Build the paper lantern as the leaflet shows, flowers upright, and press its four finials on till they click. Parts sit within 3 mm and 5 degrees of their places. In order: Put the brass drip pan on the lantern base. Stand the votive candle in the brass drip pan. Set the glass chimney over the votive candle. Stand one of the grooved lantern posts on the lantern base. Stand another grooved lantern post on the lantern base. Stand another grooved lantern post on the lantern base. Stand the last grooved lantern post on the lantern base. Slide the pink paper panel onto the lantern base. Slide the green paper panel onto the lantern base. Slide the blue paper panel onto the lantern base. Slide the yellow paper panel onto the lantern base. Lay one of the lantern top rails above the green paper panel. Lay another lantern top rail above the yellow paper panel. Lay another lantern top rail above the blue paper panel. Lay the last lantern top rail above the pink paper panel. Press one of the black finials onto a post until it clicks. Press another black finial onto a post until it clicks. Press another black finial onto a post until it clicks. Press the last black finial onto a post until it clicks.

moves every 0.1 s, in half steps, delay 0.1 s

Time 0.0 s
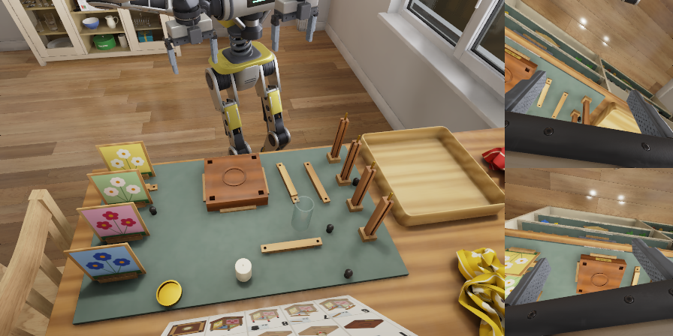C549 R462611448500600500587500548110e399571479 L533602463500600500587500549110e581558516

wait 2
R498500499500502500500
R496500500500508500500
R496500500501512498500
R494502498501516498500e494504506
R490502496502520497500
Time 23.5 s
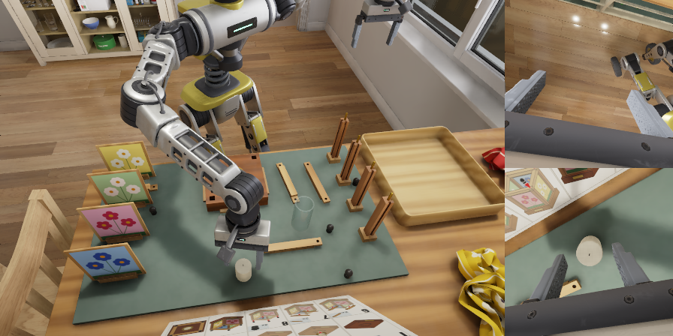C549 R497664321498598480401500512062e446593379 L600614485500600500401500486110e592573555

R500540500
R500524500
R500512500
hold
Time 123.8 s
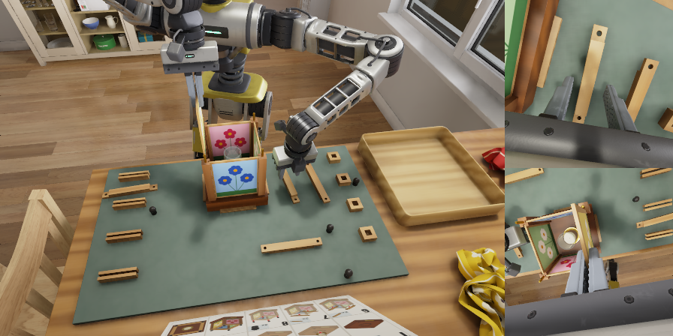C549 R472601389502598482401500486003e413549442 L530669393495598517596500527042e586592427

Re500498500
hold
hold
hold
R500516500
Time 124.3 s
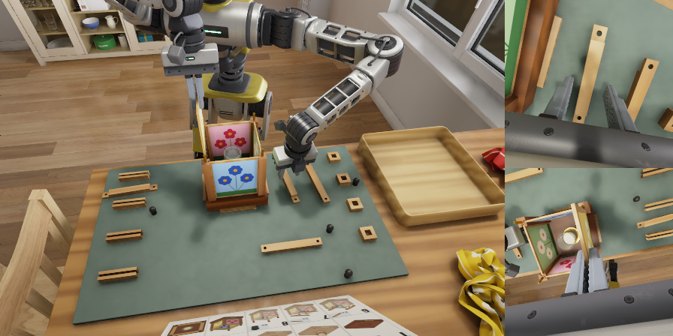C549 R472602389502598482401500486003e413548442 L530669393495598517596500527042e586592427

R500536500
R500554500
R500564500503502499500
R500568500
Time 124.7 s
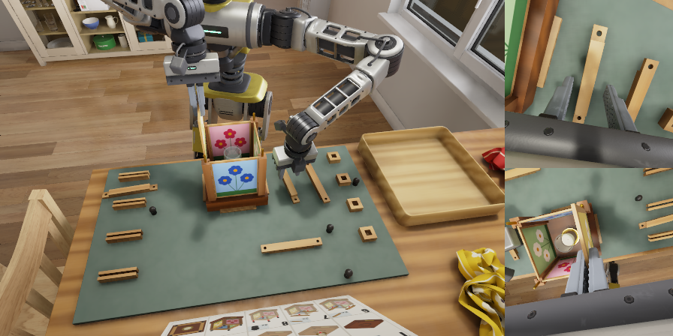C549 R472609389502598482401500486003e412550441 L530669393495598517596500527042e586592427

R500570500500500500500
R500568500
R500568500
R500566500
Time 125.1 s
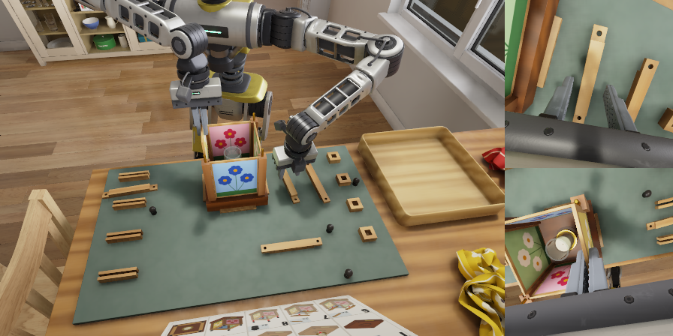C549 R472624389502599483401500487003e412555437 L530669393495598517596500527042e586592427

R500560500
R499544502
R500528500
R500516500
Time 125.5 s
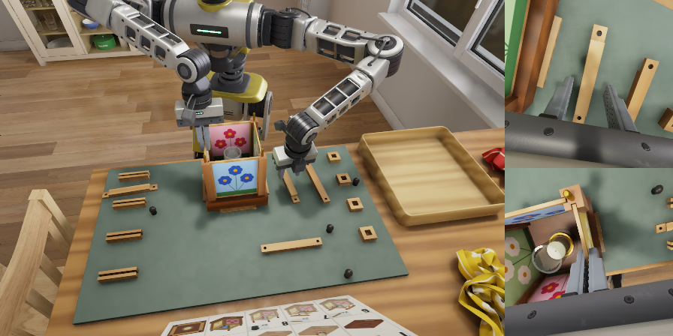C549 R472637389502599483401500487003e412560434 L530669393495598517596500527042e586592427

hold
hold
hold
R501502498500500500500
hold
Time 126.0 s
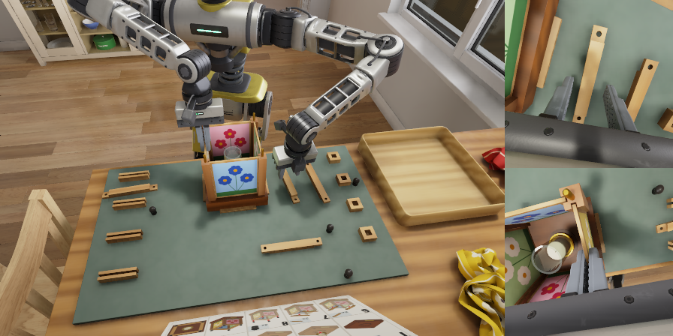C549 R472637389502598482401500487003e412560434 L530669393495598517596500527042e586592427

hold
hold
R500500500
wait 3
R500500500500500500517 L500502500
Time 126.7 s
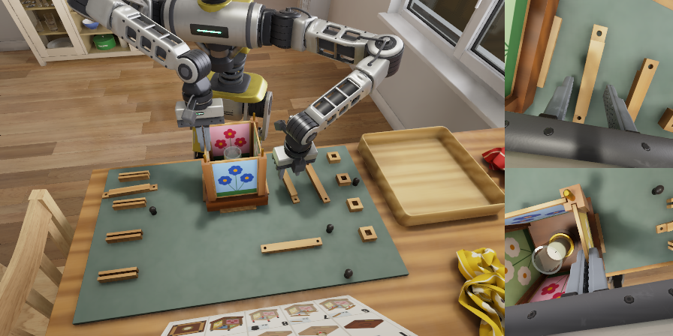C549 R472637389502598482401500487003e412560434 L530669393495598517596500527042e586592427

L500514500
L500526500
L500532500
R500498500 L500534500
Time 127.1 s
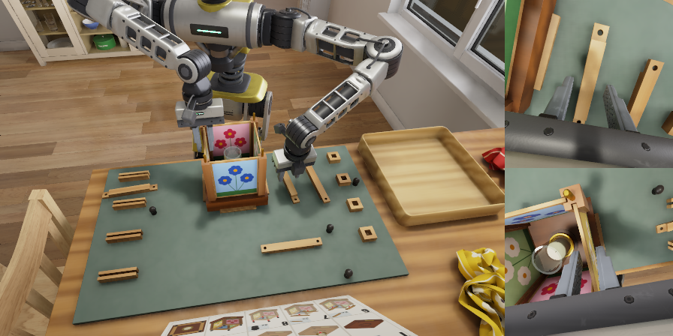C549 R472637389502598482401500487020e412560434 L530672393495598517596500527042e585593426

R500488500 L500528500
R500474500 L500518500
R499460502 L500510500
R499456502
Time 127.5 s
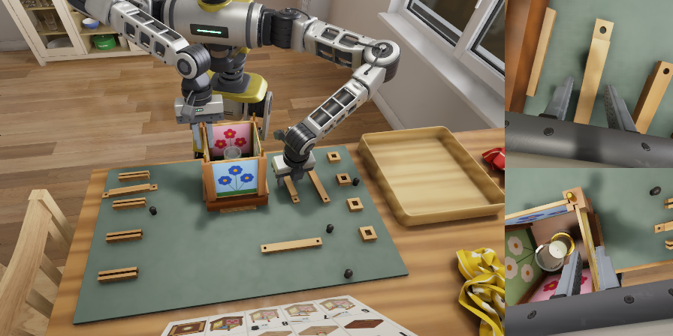C549 R472633389502598482401500487020e412559435 L530678393495598517596500527042e584595425

R498472499
R501490498
R500500500
L500500500500500500460
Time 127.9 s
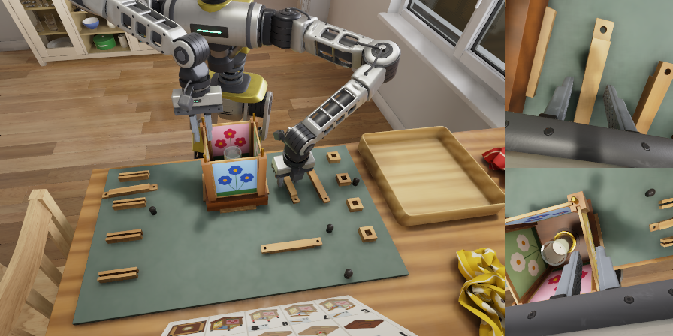C549 R472628389502598482401500487020e411557436 L530678393495598517596500527042e584595425

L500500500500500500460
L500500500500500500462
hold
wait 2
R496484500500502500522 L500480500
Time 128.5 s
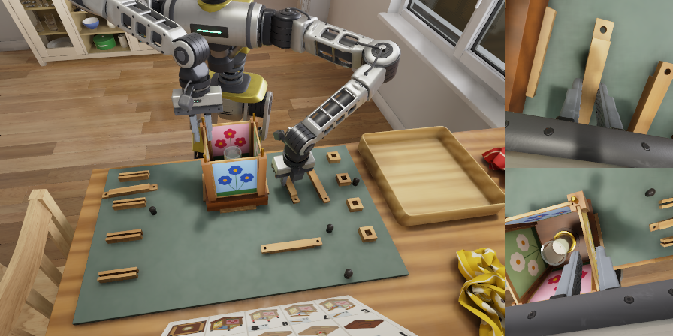C549 R472628389502598482401500487020e411557436 L530678393495598517596500527019e584595425

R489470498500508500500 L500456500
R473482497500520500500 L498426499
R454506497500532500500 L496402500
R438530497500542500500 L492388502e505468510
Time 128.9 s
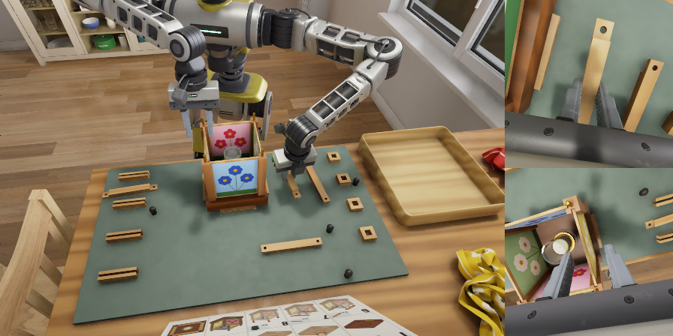C549 R469624389501598482400500494042e410555438 L530669393495598517596500527020e586593427

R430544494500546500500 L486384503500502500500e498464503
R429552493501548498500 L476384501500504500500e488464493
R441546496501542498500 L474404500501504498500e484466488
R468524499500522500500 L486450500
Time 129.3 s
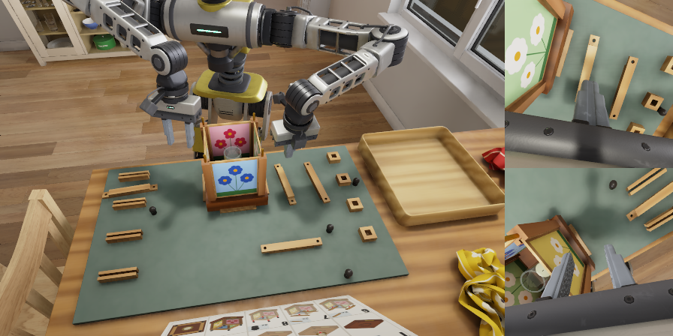C549 R457631388496598483403500523042e403555439 L528647393495599516597501526000e586585428

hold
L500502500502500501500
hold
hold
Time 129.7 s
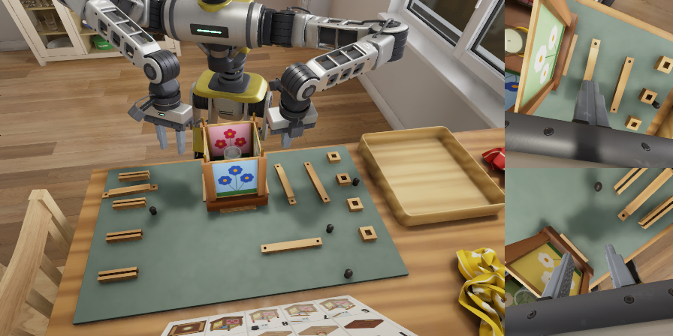C549 R451636388494598484407500537042e402556439 L525637394496598517597500524000e585583427

L500500500
R497500501500502500500 L500502500500500500540
R488496500500508500500 L503512499500500500540
R478498498500516500500 L506530499500500500540
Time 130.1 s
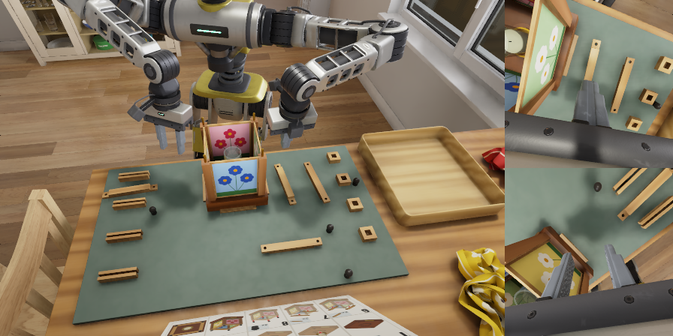C549 R450635388494598484407500538042e402556439 L525638393496598517597500524000e585583427

R459518498500528500500 L508562495500500500540
R443540497500540500500 L509590494500500500540
R432552495500546500500 L510606495500500500540
R432556495500548500500e467532493 L509606496500500500534
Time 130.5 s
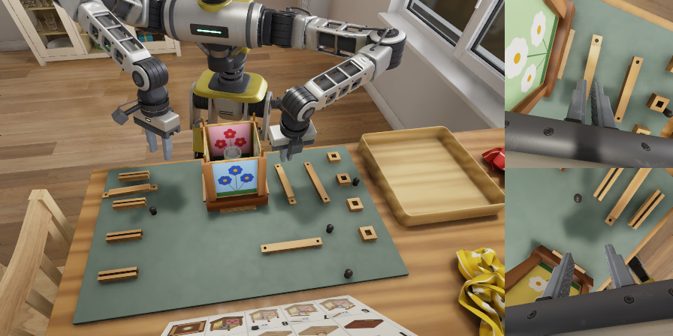C549 R441641387490598486419501558042e399556440 L526653393496598517597500524024e585587427

R431558497500550500500e456548491 L507582497
R431558497500550500500e449562491 L502552497
R429556496500548500500e454558495 L501524498
R431558497500548500500e462554497
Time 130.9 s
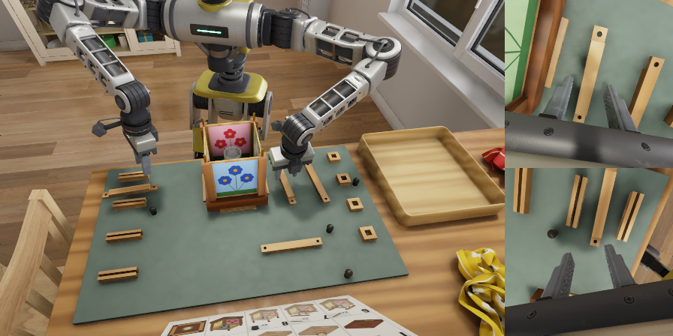C549 R426653386486599490446500584042e390566438 L528669392496598518597500524042e584593425

R436558497502546501500e467552500
R443554497502540501500e472554499
R459546498499528502500e476550501
R477536499499516502500e488532500
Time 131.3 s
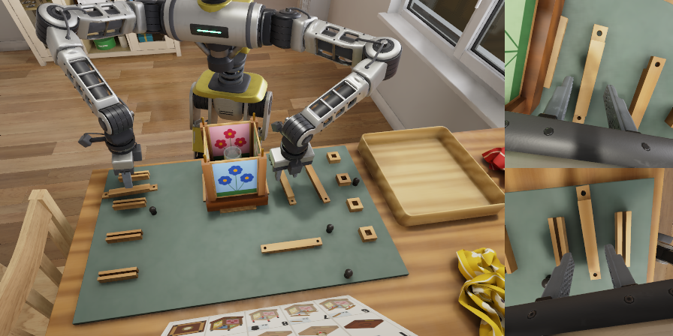C549 R412665385483599496475499597042e382578438 L528669392496598517597500524042e584593425

R491520499
R498506499500502500500
hold
hold
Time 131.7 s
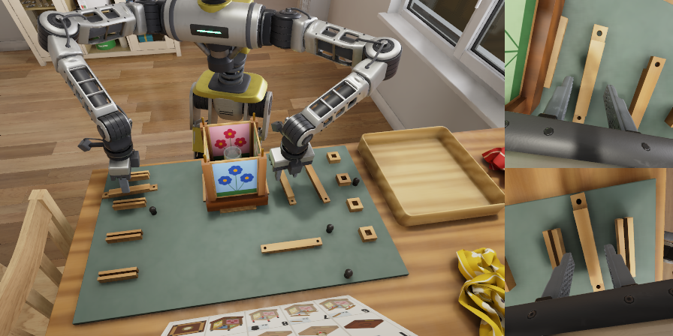C549 R410669385483598497480500598042e381582438 L528669392496598517597500524042e584593425

L500514500e496496495
L500526500
L502534501
L502534501
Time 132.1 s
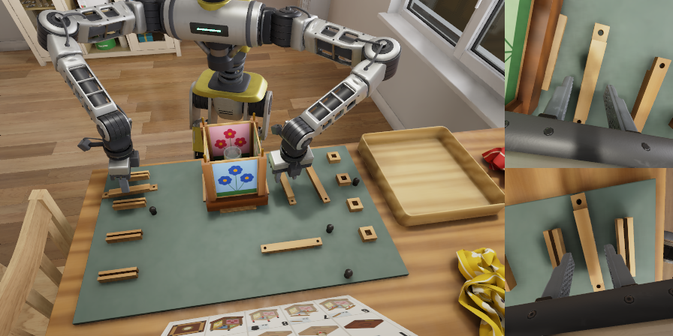C549 R410669385483598497480500598042e381581438 L528672392496598517597500524042e583593424

L500528500
L500518500
L500510500
hold
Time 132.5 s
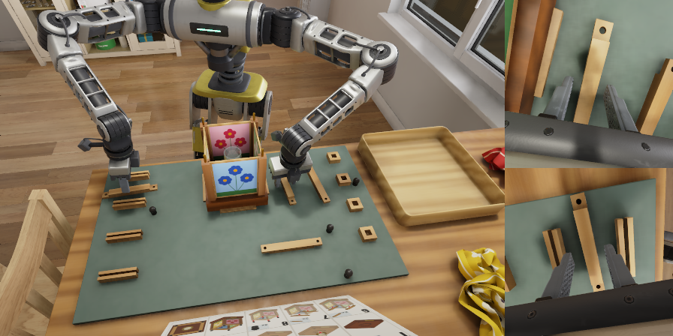C549 R410669385483598497480500598042e381582438 L528678392496598517597500524042e582595423

hold
L500498500499500502460
L500498500499500502460
L500500500500500500468
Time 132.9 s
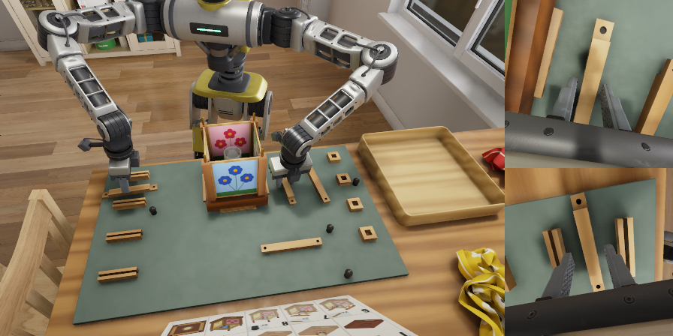C549 R410669385483598497480500598042e381581438 L528678392495598517597501524020e583595423

hold
L500500500
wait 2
L500482500
L500458500
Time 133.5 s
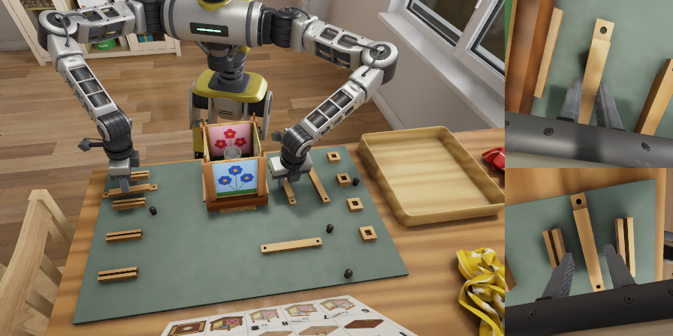C549 R410669385483598497480500598042e381581438 L528677392496598517597500524019e583595423

L498428499
L497404501
L493388500500502500500
L487384501e498464503
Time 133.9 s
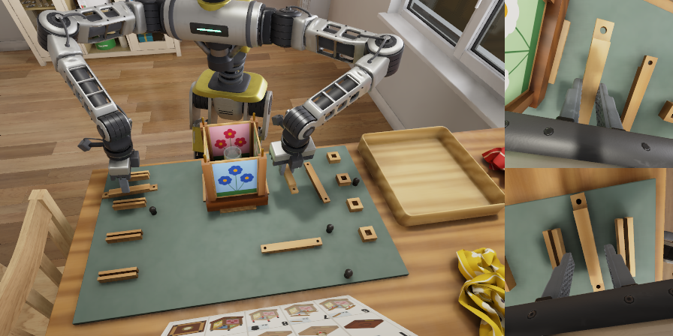C549 R410669385483598497480500598042e381581438 L527660392495599517597501524019e585591426

L479384503501502498500e489460495
L469388504501504498500e481458488
R500498500 L455394504500506500500e471458479
L442404506502508501500e459454472
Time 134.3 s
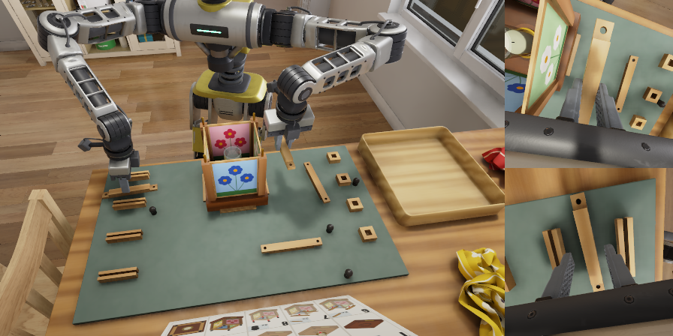C549 R410669385483598497480500598042e381582438 L522635393496599516598500522019e584583426

L436422507501510498500
L438442508500510500500
L455474504
L473498502502502501500
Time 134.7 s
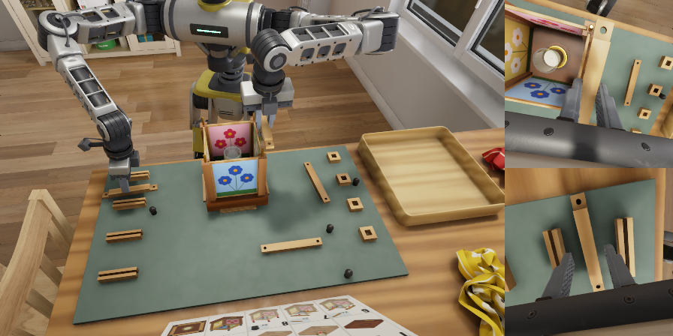C549 R410669385483598497480500598042e381582438 L509620394498599517599500515019e574574420

L487506501
hold
hold
hold
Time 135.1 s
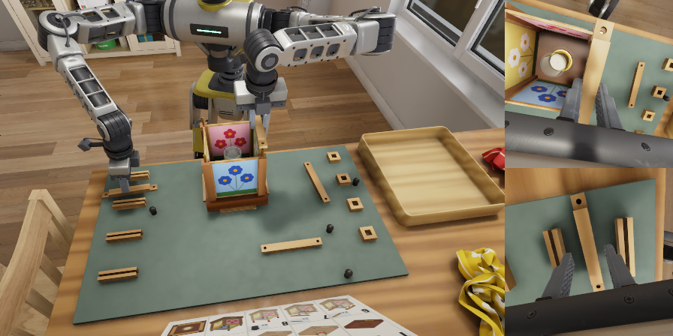C549 R410669385483598497480500598042e381582438 L506621394497598518599500515019e571573418

L501502498
L501506498
L500508500
L500510500
L500512500
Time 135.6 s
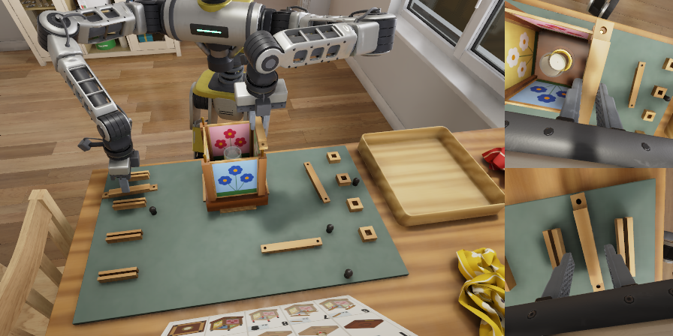C549 R410669385483598497480500598042e381582438 L506622394497598518599500515019e572574418

L500512500
L500510500
L500510500500502500500
L500510500
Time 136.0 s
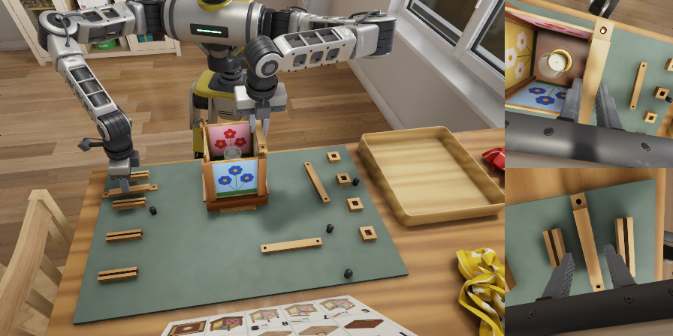C549 R410669385483598497480500598042e381582438 L506624394497598518599500515019e572575417

L500510500
L502512501
L502512501
L500510500
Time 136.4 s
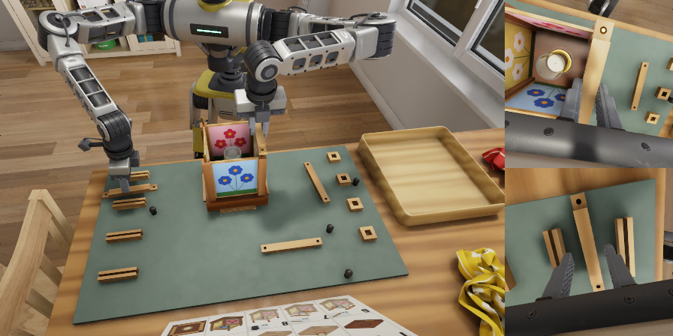C549 R410669385483598497480500598042e381582438 L507626394498598518599500514019e572576417

L498510499
L500510500
L500510500
L500510500
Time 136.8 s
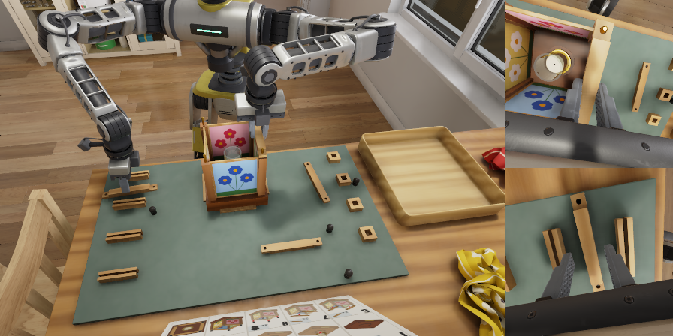C549 R410669385483598497480500598042e381582438 L506629394498598518599500514019e572577417

hold
hold
R500514500 L500504500500500500517
R500526500
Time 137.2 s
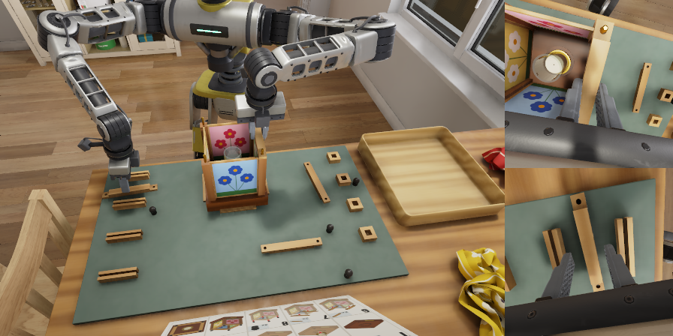C549 R410669385483598497480500598042e381582438 L506630394497598518599500514019e572577417

R500534500
R500534500 L500496500
R500528500 L500482500e500486504
R500518500 L501466498
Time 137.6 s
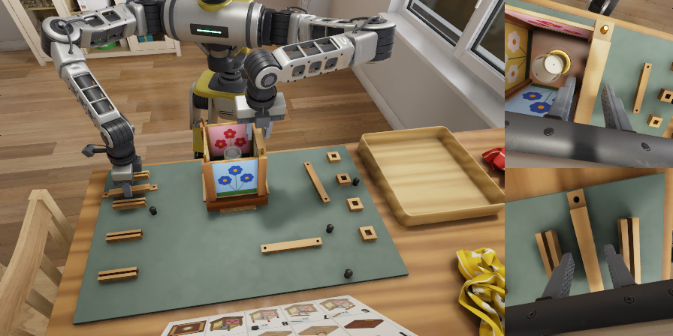C549 R410675385483598497480500598042e381586437 L506630394497598518599500514036e572577417

R500508500 L500460500
L500462500
L500476500
L500492500
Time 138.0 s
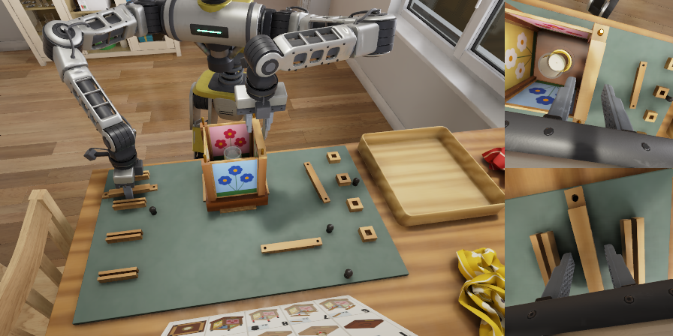C549 R410678385483598497480500598042e382587436 L507622394497598518599500514036e572574418

hold
R500500500500500500460
R500500500500500500460
R500500500500500500472
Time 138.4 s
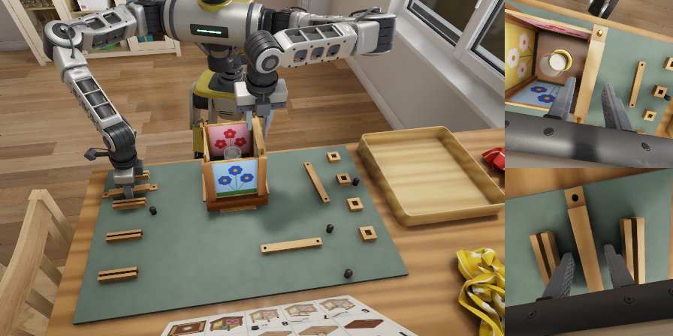C549 R410678385483598497480500598028e382587436 L507621394497598518599500514036e572574418

hold
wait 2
R500480500 L514494500500498500506
R503458502500498500500 L536492499500496500500
R519440503500486500500 L568510498498494499500
